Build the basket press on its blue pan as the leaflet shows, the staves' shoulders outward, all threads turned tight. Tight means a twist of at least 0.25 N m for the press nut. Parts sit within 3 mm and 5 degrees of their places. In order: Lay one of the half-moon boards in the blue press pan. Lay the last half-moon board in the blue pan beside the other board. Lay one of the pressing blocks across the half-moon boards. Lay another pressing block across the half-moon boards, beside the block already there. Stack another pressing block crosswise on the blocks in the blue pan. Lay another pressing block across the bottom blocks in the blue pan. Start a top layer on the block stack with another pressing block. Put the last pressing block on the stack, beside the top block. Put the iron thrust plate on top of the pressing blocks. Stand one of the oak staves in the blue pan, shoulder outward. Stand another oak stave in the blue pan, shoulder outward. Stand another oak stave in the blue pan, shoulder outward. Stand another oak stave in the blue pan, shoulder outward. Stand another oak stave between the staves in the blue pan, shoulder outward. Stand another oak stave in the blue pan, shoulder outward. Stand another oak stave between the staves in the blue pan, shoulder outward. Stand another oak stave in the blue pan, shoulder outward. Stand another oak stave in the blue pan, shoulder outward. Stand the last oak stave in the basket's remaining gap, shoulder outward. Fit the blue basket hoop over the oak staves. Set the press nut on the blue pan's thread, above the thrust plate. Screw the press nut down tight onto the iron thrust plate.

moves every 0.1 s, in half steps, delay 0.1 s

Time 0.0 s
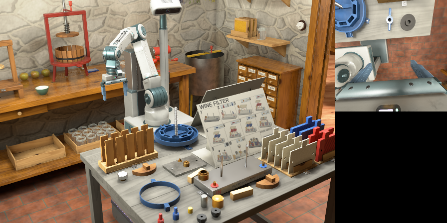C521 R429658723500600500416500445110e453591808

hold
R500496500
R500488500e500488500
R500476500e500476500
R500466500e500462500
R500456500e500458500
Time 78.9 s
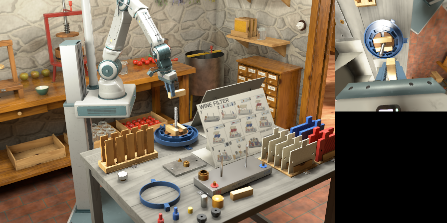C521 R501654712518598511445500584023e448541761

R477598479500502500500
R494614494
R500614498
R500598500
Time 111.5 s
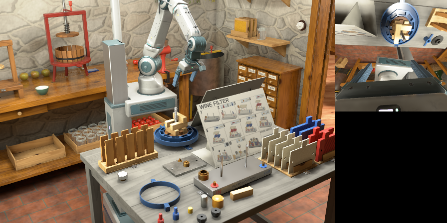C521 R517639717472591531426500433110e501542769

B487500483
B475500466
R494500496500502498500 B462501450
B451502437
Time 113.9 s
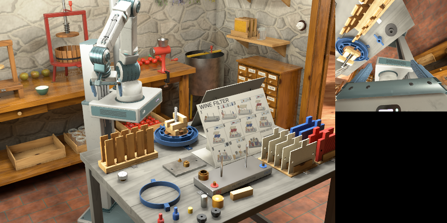C521 R429639675503591542400500508110e455542722

B547497441
R500500500 B537498454
B525498468
B512499486
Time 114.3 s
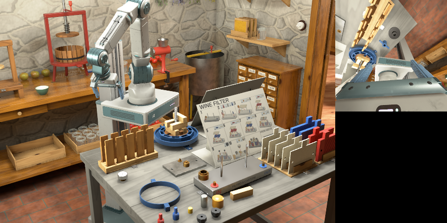C521 R431639668511591541403500525110e465542709

R500500502
hold
hold
R502500498
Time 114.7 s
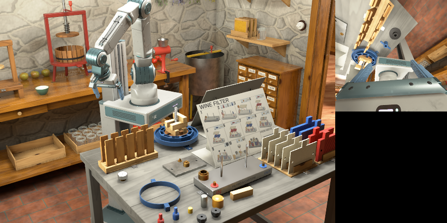C521 R431639667512591540404500528110e467542708

hold
hold
R523508485500482500500 B500500500
R548518467498462500500
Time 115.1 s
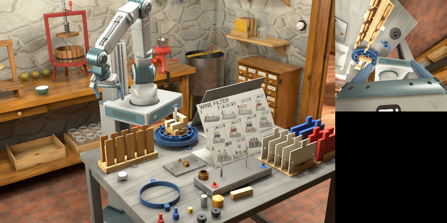C521 R432639667512591540404500528110e467542708

R571526450498442500500
R580528443498434500500
R586532439496430500500
R588532437496430500500
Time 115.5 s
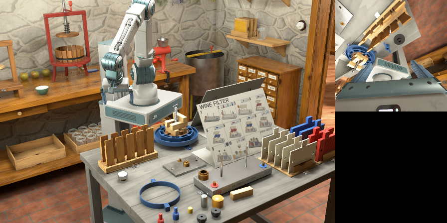C521 R446644657495591541401500488110e474544703

R588532437496428500500
R588530435496428500500
R588532435496430498500
R590532435498430498500
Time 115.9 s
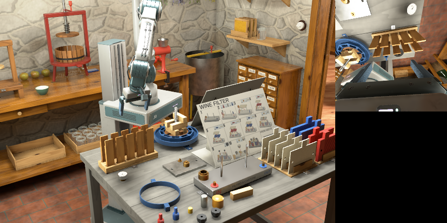C521 R462650646479592533415500447110e481547700

R590532435498430498500
R590532433498430498500
R590532433498430496500
R592532433498430496500
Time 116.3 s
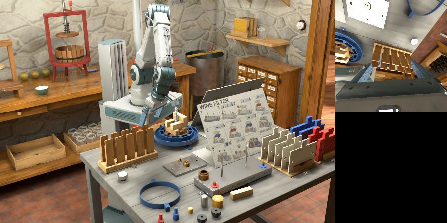C521 R480656633468593519450500413110e489552694

R594532431498428496500
R594530433498428496500
R592530433498430496500
R594530431498430496500
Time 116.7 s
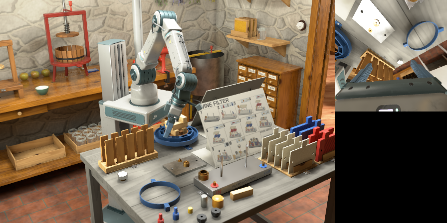C521 R499663620465594502498501400110e496558688

R596532432500430498500
R598532434500428498500
R596532434500430496500
R596532434500430496500
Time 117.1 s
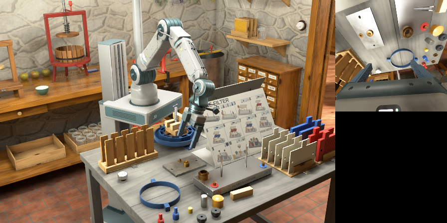C521 R518669606470594486545501411110e502566682

R596534434500428496500
R598536436500426498500
R596536436502426498500
R596540438502426498500
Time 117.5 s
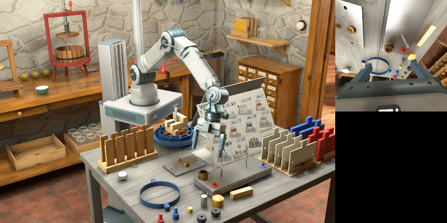C521 R538676594482595475582501443110e506578674

R594544437502426498500
R591548443502424498500
R583554447502424498500
R573560454502426498500
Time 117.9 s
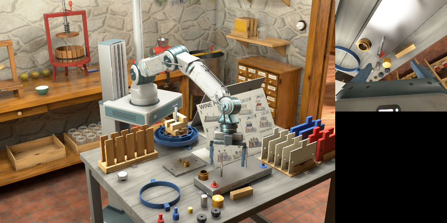C521 R557684582497596471600501491110e508596664

R554562467502436498500
R533556480502448500500
R513534489500470500500
R504514494
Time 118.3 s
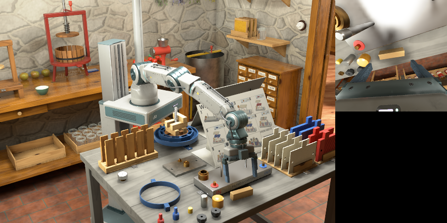C521 R569696576509596475594500535110e511619659

hold
hold
R498524502500498500500
R498546504
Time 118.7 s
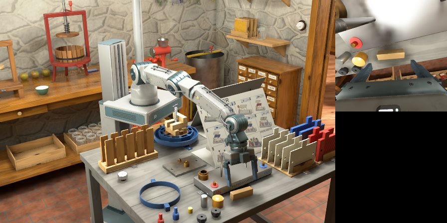C521 R569698575511596475592500540110e511621659

R498560504
R500554500
R500542500500500498500
R500530500
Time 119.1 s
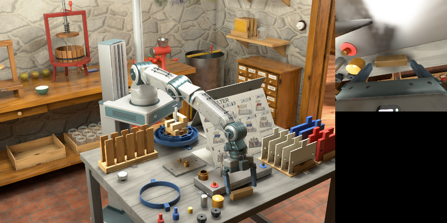C521 R569708576511596475591500541110e512627658

hold
hold
hold
R500500502500500500460
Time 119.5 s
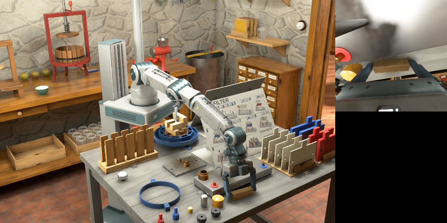C521 R569712576512596475591500541110e512630658

R500500500500500500460
R500500500500500500460
R500500500500500500490
R500500500500500500490
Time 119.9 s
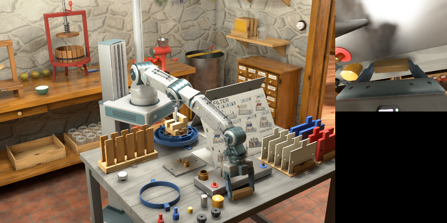C521 R569712576512596475591500541093e512630658

R500500500500500500490
hold
hold
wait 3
R498466502500502500500
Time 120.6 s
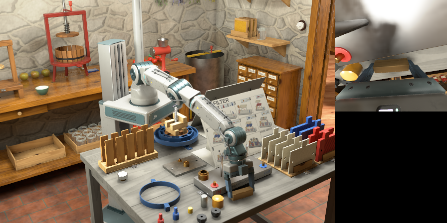C521 R569712576512596475591500541093e512631658

R496432504500504500500
R490396507500508500500
R479390517500516500500
R468386526500526500500
